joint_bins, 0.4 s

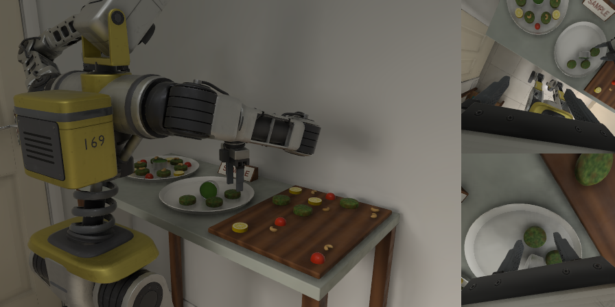R joints 72 22 -82 93 -107 91 -79, 440 -55 52, 0 0 -100, -53 -85 0, 61. L joints 125 64 -70 140 -46 108 -83, 218 218 332, 14 3 -99, 20 -98 0, 110. Torso joints 453. Base. Camera -491 -677 462, 79 54 -27, 56 -83 0

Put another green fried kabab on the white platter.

129 179 136 157 137 129 111 141 128 129 128 128 128 128 128 255 128 128 128 128
